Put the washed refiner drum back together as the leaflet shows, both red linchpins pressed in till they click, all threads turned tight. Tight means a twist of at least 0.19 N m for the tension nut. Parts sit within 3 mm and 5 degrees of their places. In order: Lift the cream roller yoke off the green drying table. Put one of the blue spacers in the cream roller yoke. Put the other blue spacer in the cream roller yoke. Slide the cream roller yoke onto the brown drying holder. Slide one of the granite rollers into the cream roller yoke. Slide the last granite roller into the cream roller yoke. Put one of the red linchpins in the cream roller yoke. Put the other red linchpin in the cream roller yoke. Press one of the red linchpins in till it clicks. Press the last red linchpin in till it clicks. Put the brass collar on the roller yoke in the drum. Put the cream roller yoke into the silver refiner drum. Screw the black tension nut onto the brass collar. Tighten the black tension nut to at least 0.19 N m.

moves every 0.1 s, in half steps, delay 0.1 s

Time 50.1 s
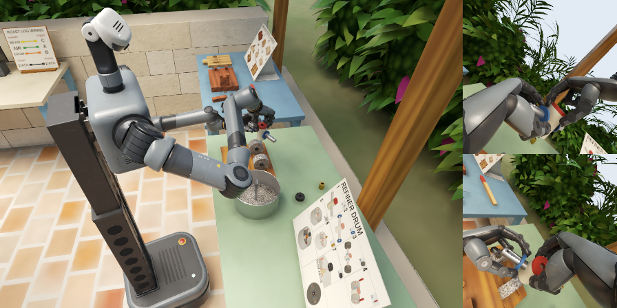C542 R530687501500600499578501562035t517520624i526571625m506572624r486543556e500661398 L525693508561498421423520440032t517480624i525432624m506431625r487458557e388699524

hold
L500498500
hold
Lt502488498i500505499m500507498r500499500
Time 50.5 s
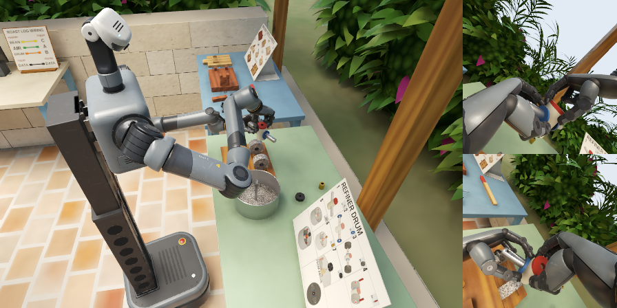C542 R530687501500600499578501562035t517520624i526571625m506572624r486543556e500661398 L527693506561498421423520440032t517480624i525432624m506431625r487458557e389699523

L498500500t501496500i500502500m500502500r500499500
Lt500501500i500499500m500499500r500501500
Li500499500m500499500r500501500
Lt500501500i500498500m500498500
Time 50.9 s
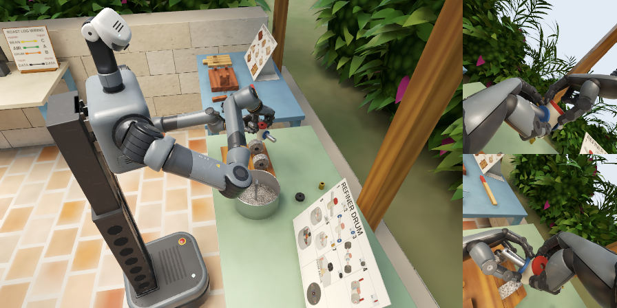C542 R530687501500600499578501562035t517520624i526571625m506572624r486543556e500661398 L527693506561498421423520440034t517482624i525431625m506431625r486457557e389699523

Lt500502500i500497500m500498500
L496498502t500505500i501492500m500493500r500500502
L486498516t500509500i501485500m500488499r500501505
L476500530t500513499i502478499m500484499r500501505
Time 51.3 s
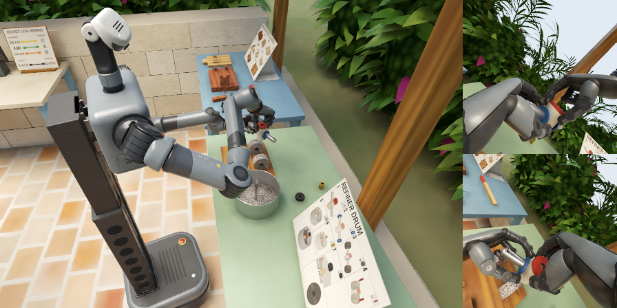C542 R530687501500600499578501562035t517520624i526571625m506572624r486543556e500661398 L526693507561498421423520440040t517484624i526428624m506427625r487458557e389699523

L466502542t500515500i502482500m500483500r500501506
L460502550t500515500i501489500m500483500r500501505
L462508550508500502500t500513500i501490501m500487500
R500498500 L470518544516500506500t500506499r500500502
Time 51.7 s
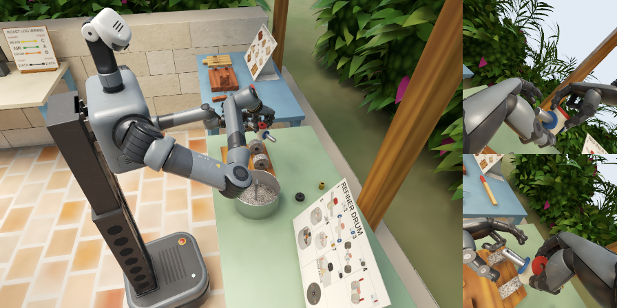C542 R530687501500600499578501562035t517520624i526571625m506572624r486543556e500661398 L519693515561498421423520440080t517502624i528405625m506406625r487460565e383698524

R500512500500508500500 L486528528524500510500e486484540
R500528500500518500500 L500536512528500512500e496480548
R502540500500526500500 L506540506532500512500e502480544
R502548502500532500500 L508540506534498512500e504486532
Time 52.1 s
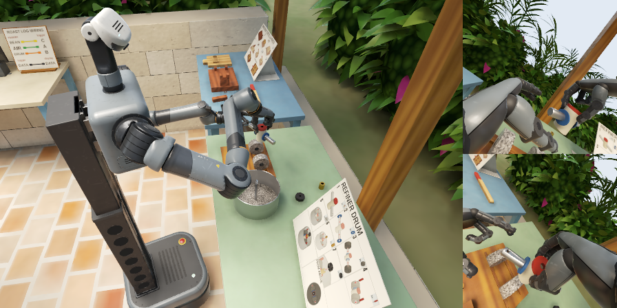C542 R530690501500600498582501557035t517520624i526571625m506572624r486543556e499662399 L516700522561516422421524443093t517508623i529398625m506399625r487460566e379695532

R502552500500534502500 L508540506534498512500e506496514
R500552500500532502500 L506540504534498512500
R502550500500532500500 L506540504532498512500
R502548500500532500500e488516524 L506542504532498512500
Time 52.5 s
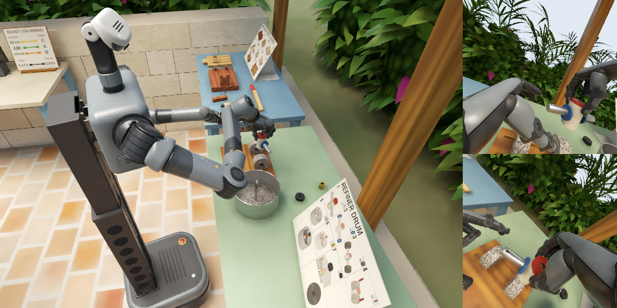C542 R531702501498600499594502535035t517520624i526571625m506572624r486543556e496668403 L518710524559541430419530450093t517508623i529398625m506399625r487460567e380694535

R500540500500526500500e490512520 L506542504534498512500
R500528502500518500500e492510516 L506540502534498512500
R500514500500510500500 L506532502528498510500
L504524500520500508500
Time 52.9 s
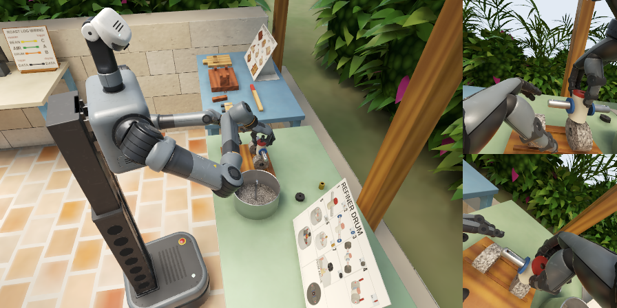C542 R531712501498600499599502515035t517520624i526571625m506572624r486543556e493671408 L519720525554562444416534457093t517508623i529398625m506399625r487460567e384697528

L502512500510500504500
R498496500 L500504500
hold
hold
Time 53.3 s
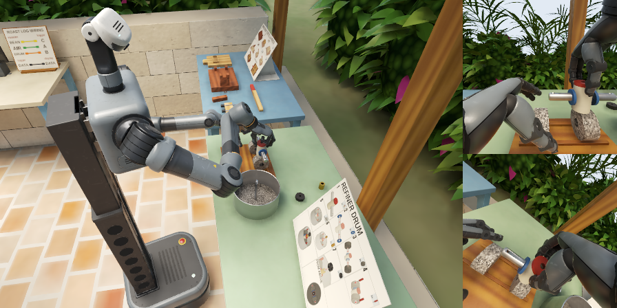C542 R531712501498600499599502514035t517520624i526571625m506572624r486543556e493671408 L520724526552569450415535460093t517508623i529398625m506399625r487460567e385698526

hold
hold
L498498498
hold
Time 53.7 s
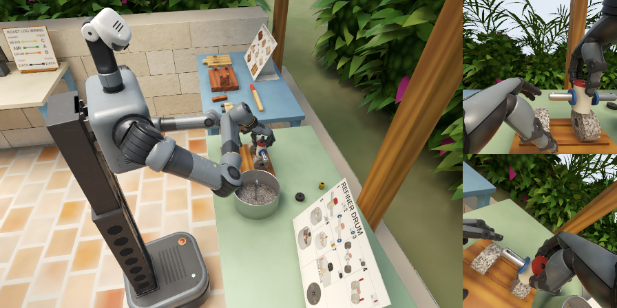C542 R531712501498600499599502514035t517520624i526571625m506572624r486543556e493671408 L520724526552569450415535460093t517508623i529398625m506399625r487460567e385698526

L498498500
hold
hold
L508516500502500502500
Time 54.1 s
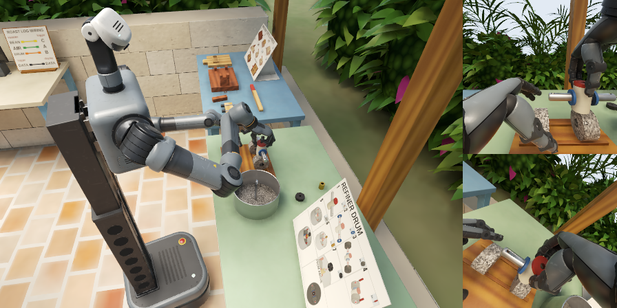C542 R531712501498600499599502514035t517520624i526571625m506572624r486543556e493671408 L520723526552569450415535460093t517508623i529398625m506399625r487460567e385698526

L520534502
L528542502502498500500
L530546502
L526538500
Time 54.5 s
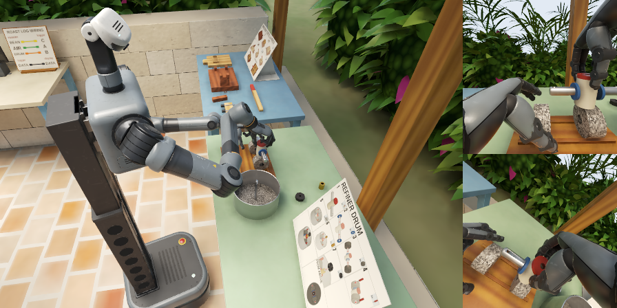C542 R531712501498600499599502514035t517520624i526571625m506572624r486543556e493671408 L523730526552570451415535460093t517508623i529398625m506399625r487460567e390698526

L518528502
L508514502
L500502500
hold
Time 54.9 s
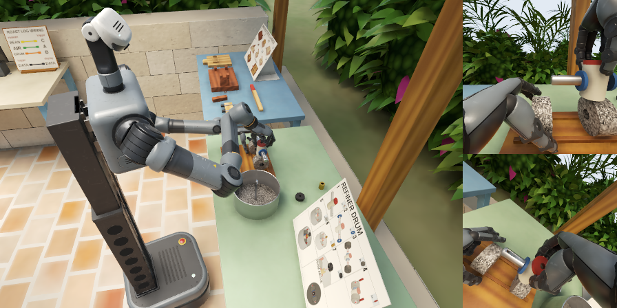C542 R532712501498600499599502514035t517520624i526571625m506572624r486543556e493671408 L528736527552570451415535459093t517508623i529398625m506399625r487460567e395697527

hold
Lt500495501i500503500m500502500
Lt500493501i500505500m500504500
Li500504500m500504500
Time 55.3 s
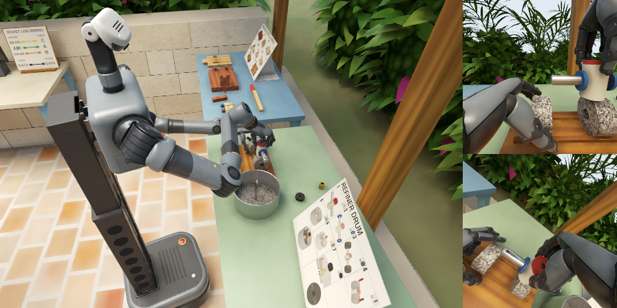C542 R531712501498600499599502514035t517520624i526571625m506572624r486543556e493671408 L528736527552570451415535459091t517507623i529399625m506399625r487460567e395697527

Lt500496500i500504500m500504500
Lt500497500i500504500m500504500
Lt500496500i500504500m500504500
Lt500501500i500504500m500500499
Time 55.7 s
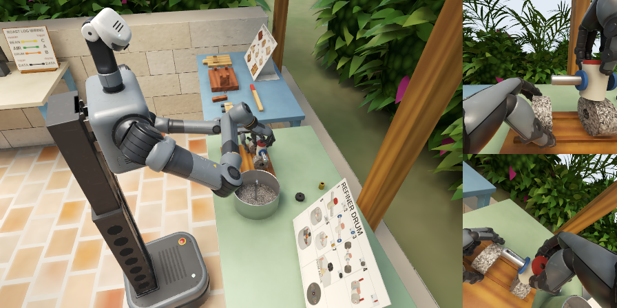C542 R531712501498600499599502514035t517520624i526571625m506572624r486543556e493671408 L528736527552570451415535459079t517500624i528406625m506404625r487460567e395697527

Li500504500m500499500
Li500504500
Li500504500
Li500499500
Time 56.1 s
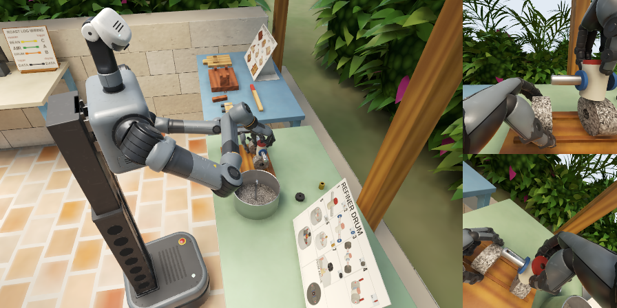C542 R531712501498600499599502514035t517520624i526571625m506572624r486543556e493671408 L528736527552570451415535459078t516502624i527410625m506403625r487460567e395697527

Lt501487501i500505500m500507500r500500499
Lt501473500i499512500m500513499r500500497
Lt502464497i499518499m500517498
Lr500500497
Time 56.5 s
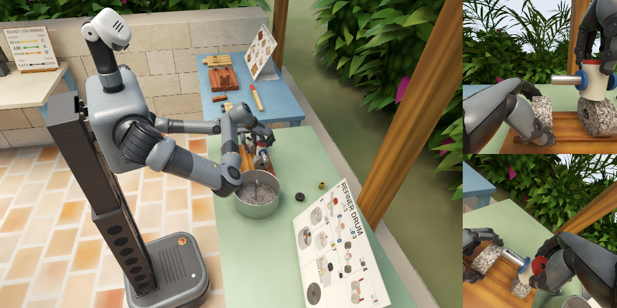C542 R531712501498600499599502514035t517520624i526571625m506572624r486543556e493671408 L528736527552570451415535459074t516499624i527411625m506406625r487460565e395697527

L498486504t503465496i499519499m500518498r500500497
L498474510r500500497
L496476532r500500497
R496496504 L492486556
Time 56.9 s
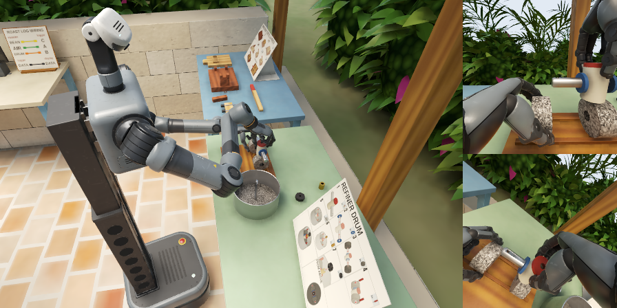C542 R532712501498600499599502514035t517520624i526571625m506572624r486543556e493671408 L528734528552570451415534459072t515498624i527412625m506407624r487460561e394697528

R494496526500502500500 L490494570t504464497r500499497
R492498554 L492496570
R487500576500502500500 L490498568500502500500
R485504586 L490496568r500499499
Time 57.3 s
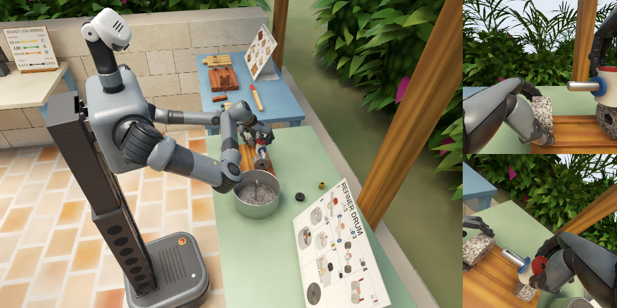C542 R531712507498600499599502513035t517520624i526571625m506572624r486543556e493671414 L526733542552570451415535459072t515498624i527412625m506407624r487459558e393691540

R485514582500502498500 L492496556
R488526566500502498500 L494496540
R494542536e484494542 L496494520
R498550510e488502516
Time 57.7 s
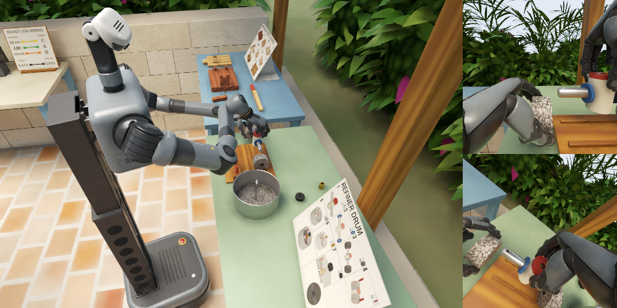C542 R528717525498600498599502512035t517520624i526571625m506572624r486543556e488668432 L524733554552570451415535460072t515498624i527413625m506407624r487458557e394683552

R500546496e490510504
R498532496e492510502
R498516498e496506500
hold
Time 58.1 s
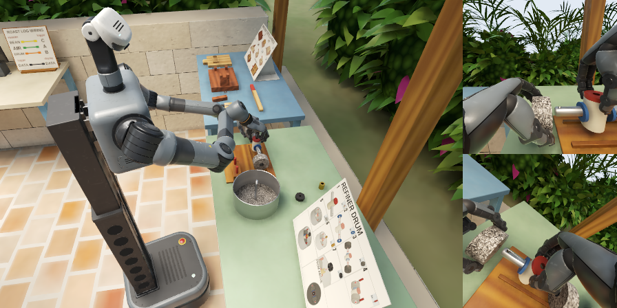C542 R528727526498600498599502512035t517520624i526571625m506572624r486543556e486670435 L524733555552570451415535460072t515499624i527413625m506407624r487458557e394682552

hold
hold
Lt505464497m500516499r500499499
hold
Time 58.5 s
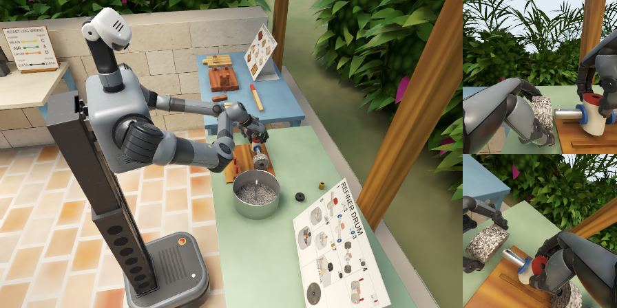C542 R528728526499600499599502512035t517520624i526571625m506572624r486543556e485670434 L524733555552570451415535460072t515499624i527413625m506407624r487458557e394683552

L500498498
L502498494498504500500
L502496490
L500496492
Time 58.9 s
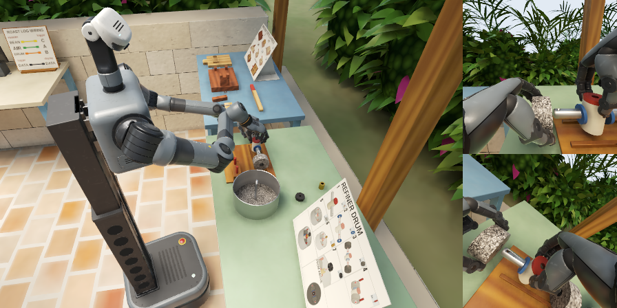C542 R528728526499600499599502512035t517520624i526571625m506572624r486543556e485670434 L524733554551570450415534461072t516499624i527413625m506408625r486457556e395682553

L498496490
L498496488
L498496488
L498496490
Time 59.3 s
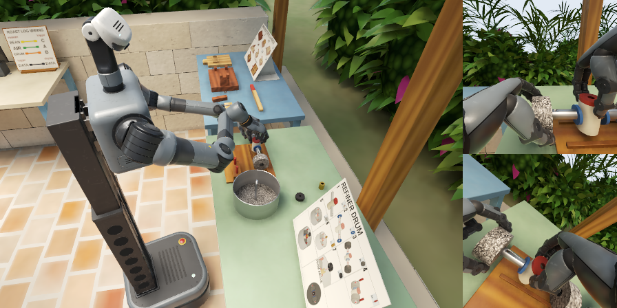C542 R528728526499600499599502512035t517520624i526571625m506572624r486543556e485670434 L525733552551570450414534461072t516499624i527413625m506408625r486457556e395683552

L500496494
hold
L498496500
hold
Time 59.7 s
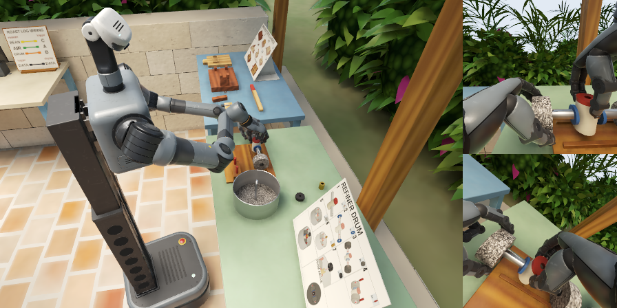C542 R528728526499600499599502512035t517520624i526571625m506572624r486543556e485670434 L525733551551570450414534461072t516499624i527413625m506408625r486457556e395683552

hold
L500496490
L500496478
L502496468
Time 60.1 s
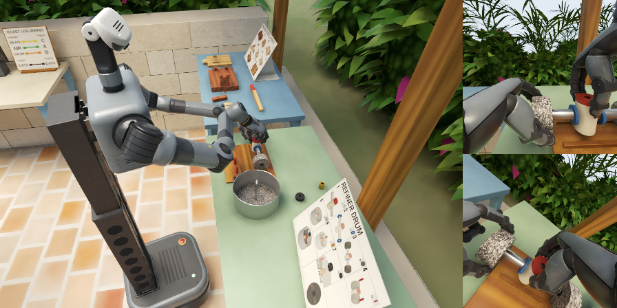C542 R528728526499600498599502512035t517520624i526571625m506572624r486543556e485670434 L525733550551570450414534461072t516499624i527413625m506408625r486457556e395684551

L502494464
L502496464
R498498498 L502498464
R498504498 L500504472500500498500
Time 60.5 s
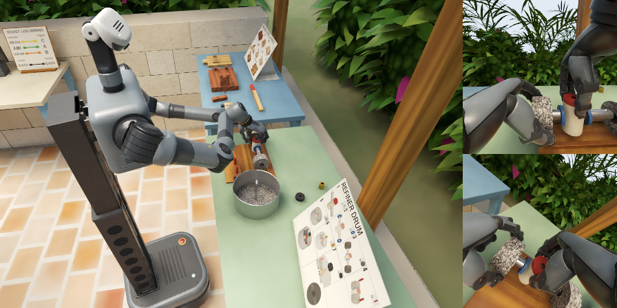C542 R528728526499600499599502512035t517520624i526571625m506572624r486543556e485670434 L526733543551570450414534461072t516499624i527413625m506408625r486457556e394688545

R498510500 L500510480
R498514500 L500512490
R498514500 L498510496
L498504500
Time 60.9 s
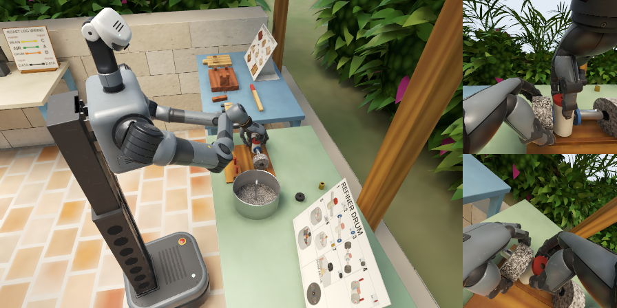C542 R528730526499600499599502512035t517520624i526571625m506572624r486543556e485670435 L526735538551570450415534461072t516499624i527413625m506408625r486457556e395690542

R498500498
hold
hold
Rt503524493i499488497m500488495 Lt503472499i499513500m500512499
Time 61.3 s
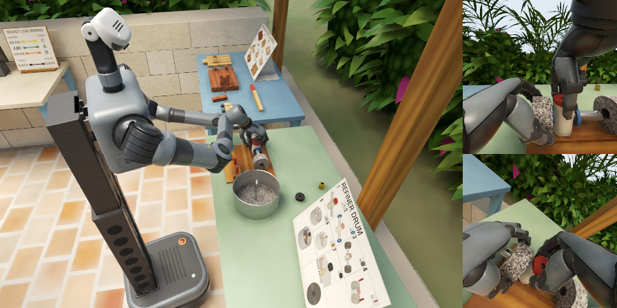C542 R528731526499600499599501512035t517521624i526571625m506572624r486543556e484671435 L526736539551570450415535461072t516499624i527413625m506408625r486457556e395690542

Rt501508499i500496500m500496499 Lt501491501i500504500m500504500
Rt500499500i500501500m500501500 Lt500501500i500499500m500499500
R498502500t500499500i500501500m500501500 Lt500501500i500499500
R500500500t500499500i500502500m500501500 Lt500501500i500498500m500498500
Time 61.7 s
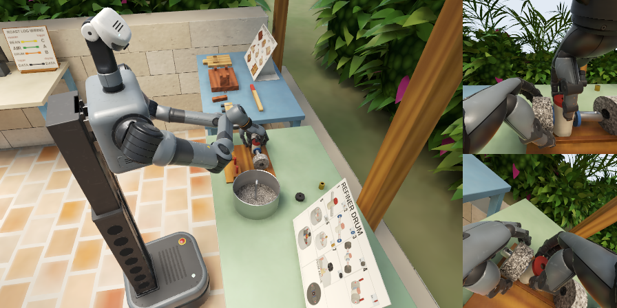C542 R528731526499600499599501512039t516519624i526573625m506574625r486543556e484671435 L526736538551570450415535461076t516501624i527412625m506407625r486457556e395690542

R500496500t500498500i500502500m500502500 Lt501501500i500497500m500498500
R500480500t500494500i500505500m500505500r500499502 Lt501504500i501493500m500494500r500501502
R500464498t500490500i501510500m500511500r500499505 L498498500t501508499i501492501m500493500r500501505
R502452490502500498500t501487500i501514500m500514500r500499505 L488484504t500506500r500501505
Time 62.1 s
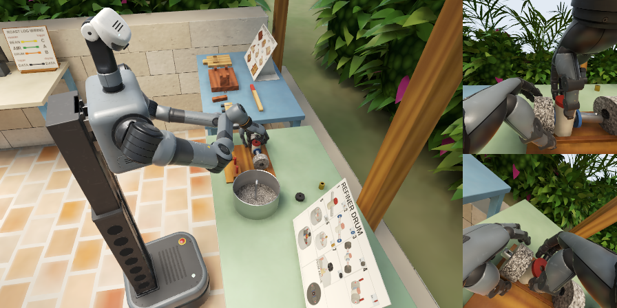C542 R528729526499600499599501512047t516515624i526577625m506578625r487542557e485671435 L526736539551570450415535461085t516505624i528405625m506402625r487458557e395690542

R504450476506502494500t501485500i502516500m500516500r500499505 L480470506t500502500i501495500r500501505
R508472450512502486500t500484500i502516500m500516500r500499505e521514428 L472456510502500502500r500501505
R509496428518502480500t500488500i501512500m500512500r500499504e515526400 L470450506506502504500r500501505
R505508424522504476500t500494499r500499503e503530396 L484460494514504510500
